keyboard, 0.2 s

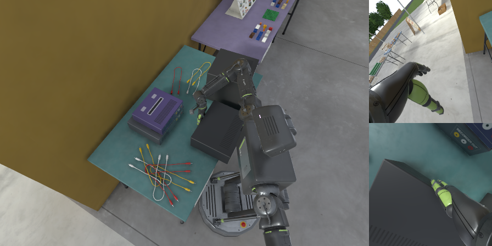R 163 1277 753, 67 57 -48, -47 82 32, 30, tips 51 104 77, 27 144 97, 4 154 101, -16 141 101, -42 120 87. L -9 950 -159, 0 100 0, 100 0 0, 96, tips 15 12 123, 21 -106 124, 4 -106 125, -13 -107 122, -28 -104 102. Base. Camera 1391, 0 86 51, 100 0 0

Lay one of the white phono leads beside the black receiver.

R> a11 r1 w6 thumb 3 -1 0 little 1 -1 0
